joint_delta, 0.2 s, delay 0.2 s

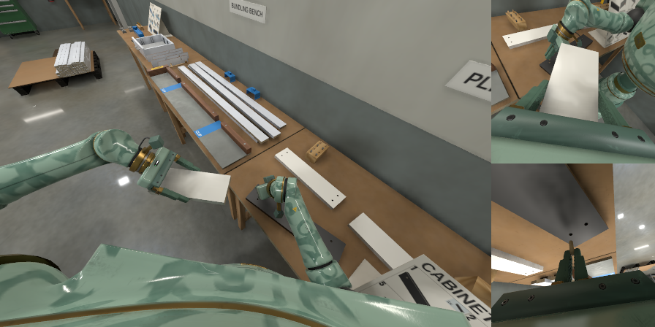R joints 9 -4 -28 93 158 80 154, 449 -11 69, 48 28 -83, -51 86 -1, 6. L joints 17 73 -33 122 -87 66 -84, 323 213 249, 0 -76 -64, -100 -1 0, 90. Torso joints 462. Base. Head 9 53. Camera 105 12 671, 60 10 -79, 16 -99 0

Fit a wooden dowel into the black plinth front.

R503504488466509456528494 L500501501500502500499490 B500500500
